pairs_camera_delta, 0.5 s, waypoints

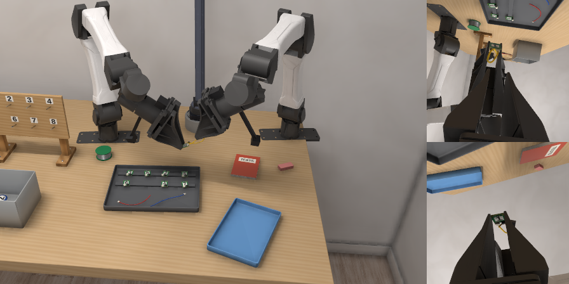R -91 6 1169, 83 53 18, 20 -58 79, 17. L -33 -21 1129, -85 34 41, -18 55 -82, 22. Camera 1646, 3 -83 -56

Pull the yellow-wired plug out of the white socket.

R: grip=-3 | L: position x=-8 y=+21 z=+23 rotation rx=+2.7 ry=-1.1 rz=+3.8 grip=-6
